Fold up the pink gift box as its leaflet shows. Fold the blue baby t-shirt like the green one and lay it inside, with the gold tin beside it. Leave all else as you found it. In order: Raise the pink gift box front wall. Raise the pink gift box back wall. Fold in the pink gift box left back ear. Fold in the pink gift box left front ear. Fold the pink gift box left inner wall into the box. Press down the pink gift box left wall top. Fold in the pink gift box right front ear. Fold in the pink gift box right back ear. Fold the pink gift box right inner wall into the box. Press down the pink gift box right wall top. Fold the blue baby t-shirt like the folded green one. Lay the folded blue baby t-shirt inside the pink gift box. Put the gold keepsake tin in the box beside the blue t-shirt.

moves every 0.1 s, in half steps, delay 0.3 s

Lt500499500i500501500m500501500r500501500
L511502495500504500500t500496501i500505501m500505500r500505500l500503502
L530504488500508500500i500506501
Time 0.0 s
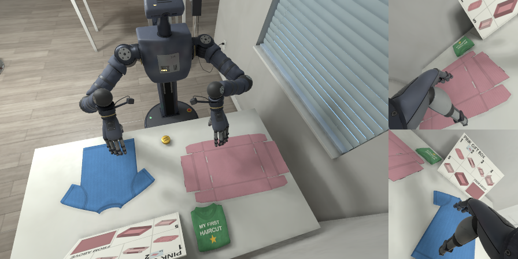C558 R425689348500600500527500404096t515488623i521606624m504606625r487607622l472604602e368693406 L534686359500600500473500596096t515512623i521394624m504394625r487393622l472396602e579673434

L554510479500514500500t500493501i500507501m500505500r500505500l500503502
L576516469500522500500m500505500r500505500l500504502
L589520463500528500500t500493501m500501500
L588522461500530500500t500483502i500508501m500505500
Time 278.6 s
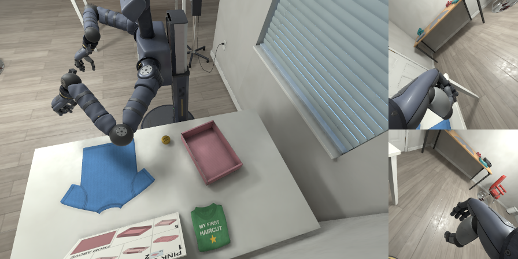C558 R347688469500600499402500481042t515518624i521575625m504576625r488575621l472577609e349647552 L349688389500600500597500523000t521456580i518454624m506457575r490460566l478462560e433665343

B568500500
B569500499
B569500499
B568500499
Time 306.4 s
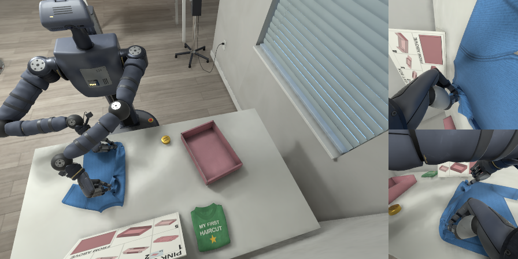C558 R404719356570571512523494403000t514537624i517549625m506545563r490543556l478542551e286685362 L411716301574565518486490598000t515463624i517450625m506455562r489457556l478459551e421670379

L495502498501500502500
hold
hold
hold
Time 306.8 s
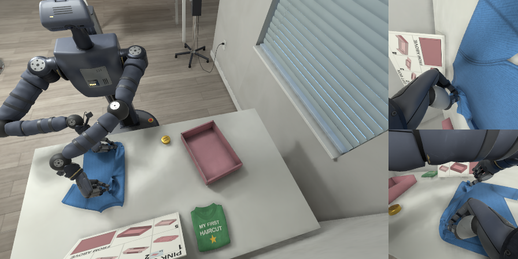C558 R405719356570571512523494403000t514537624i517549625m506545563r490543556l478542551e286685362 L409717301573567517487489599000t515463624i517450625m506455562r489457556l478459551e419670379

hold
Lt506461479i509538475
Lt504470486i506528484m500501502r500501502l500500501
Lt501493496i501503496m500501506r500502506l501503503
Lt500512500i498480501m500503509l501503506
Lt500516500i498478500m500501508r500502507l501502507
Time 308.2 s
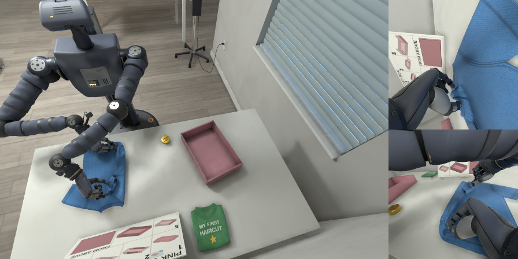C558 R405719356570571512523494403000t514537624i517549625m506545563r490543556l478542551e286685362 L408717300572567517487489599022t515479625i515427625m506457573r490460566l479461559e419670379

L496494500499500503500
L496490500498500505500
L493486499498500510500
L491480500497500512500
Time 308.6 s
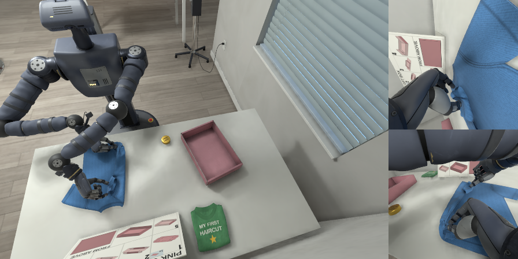C558 R405719356570571512523494403000t514537624i517549625m506545563r490543556l478542551e286685362 L408717300572567517487489598021t515478625i515428625m507457574r490460566l479461559e418670379

L494476501496500515500
L499476503494500516500
L504476503494498516500
L504474505496498515500
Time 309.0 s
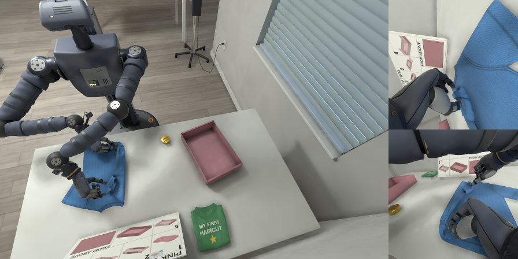C558 R405719356570571512523494403000t514537624i517549625m506545563r490543556l478542551e286685362 L406714300568572516488490599021t515478625i515428625m507457574r490460566l479461559e421668379

L506474504495498513500e538486500
L507476506495500513500e539480497
L509480505496500511500e532480498
L508486503497498508500e522488501
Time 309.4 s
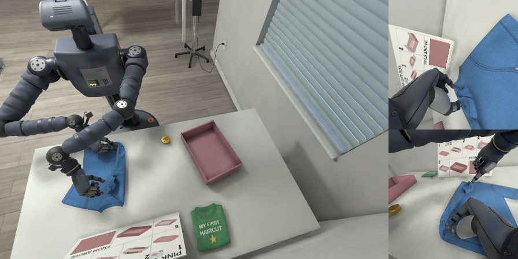C558 R405719356570571512523494403000t514537624i517549625m506545563r490543556l478542551e286685362 L406710300560579514488492599021t515478625i515428625m507457574r490460566l479461559e429666378

Le509490500
L501498502501500502500
hold
L500500500
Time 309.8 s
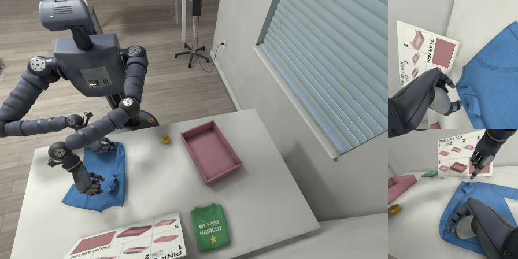C558 R405719356570571512523494403000t514537624i517549625m506545563r490543556l478542551e286685362 L407705301552584511488494599021t515478625i515428625m507457574r490460566l479461559e436663378

hold
hold
hold
L506500504498502505500t500495500i500505500
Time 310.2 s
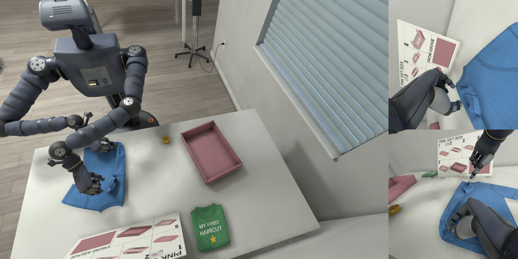C558 R404719356570571512523494403000t514537624i517549625m506545563r490543556l478542551e286685362 L407705301552585512488494599021t515478625i515428625m507457574r490460566l479461559e436662378

L513500505499504512500
L526502508499506521500i500505500e563500508
L531502510497508526500t501491498i501508498r500500499
L534504511494508529500t500499500i500501500r501500500
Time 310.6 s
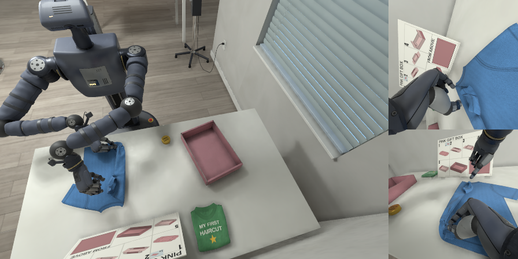C558 R404719356570571512523494403000t514537624i517549625m506545563r490543556l478542551e286685362 L408705302550586511489494599018t515476625i515430625m507457574r490460566l479461559e437662378

L532506512495510531500
L530508512496510530500r500500501
L527510511496510530500
L527514510495510531500
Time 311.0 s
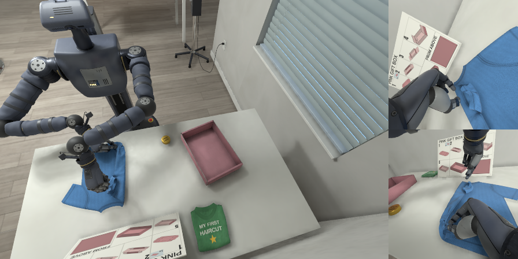C558 R405719356570571512523494403000t514537624i517549625m506545563r490543556l478542551e286685362 L413706303535593506495495600008t515469624i516436624m507457574r490460566l479461559e453664380

L527518510495508531500
L525524511492508530500
L520528510492508530500
L515528508494508525500
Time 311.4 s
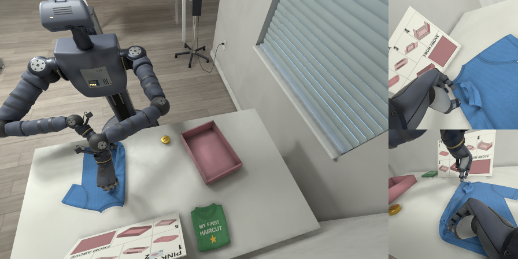C558 R404719356570571512523494403000t514537624i517549625m506545563r490543556l478542551e286685362 L418709305511599501504499600012t515472625i515434625m507456574r490460566l479461559e468670387

L507526506496504520500
L499526503496502515500e512520516
L494524501496500511500e507512510
L491516500498500505500e500510504
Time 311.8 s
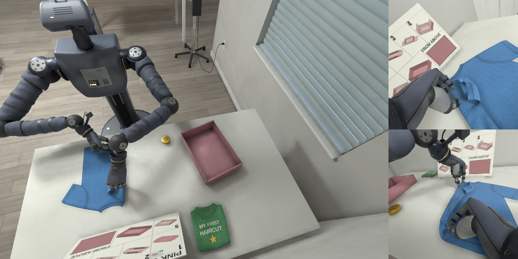C558 R405719356570571512523494403000t514537624i517549625m506545563r490543556l478542551e286685362 L421714307493600496509504599012t515472625i515434625m507456574r490460566l479461559e478678395

L488508499499500503500
L482500500
L478498499
L472496497501500497500
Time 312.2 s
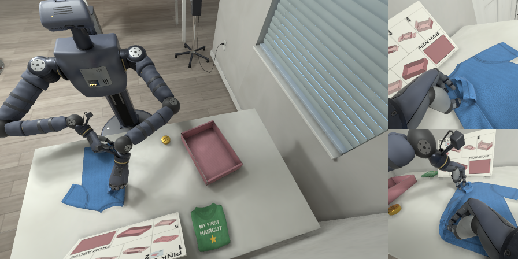C558 R405719356570571512523494403000t514537624i517549625m506545563r490543556l478542551e286685362 L420718307484599494509507599012t515472625i515434625m507456574r490460566l479461559e480682398

L471496498
L471496498500500496500
L472498497502500495500
L474498497502500495500
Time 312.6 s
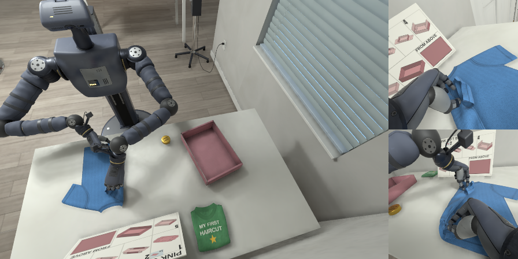C558 R405719356570571512523494403000t514537624i517549625m506545563r490543556l478542551e286685362 L415718307485599494509507599012t515472625i515434625m507456574r490460566l479461559e477682396

L472498497501500493500
L473500499503500492500
L473500499503500492500
L475502498502500490500
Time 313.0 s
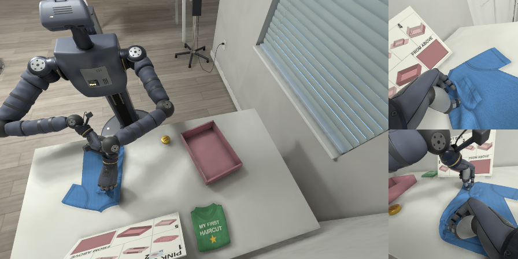C558 R405719356570571512523494403000t514537624i517549625m506545563r490543556l478542551e286685362 L409718306488599495510506599012t515472625i515434625m507456574r490460566l479461559e472682392

L473502499500500491500
L472504497503500492500e474482481
L472506497502500490500e474476481
L473506499502500490500
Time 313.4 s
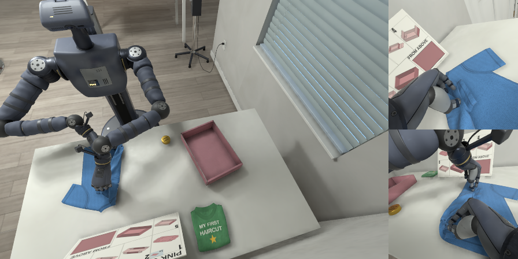C558 R405719356570571512523494403000t514537624i517549625m506545563r490543556l478542551e286685362 L404718306494600497510504599012t515472625i515434625m507456574r490460566l479461559e467680389

Ri508463475 L476506500502500490500
L478502501503500492500
L480494500
L485476500
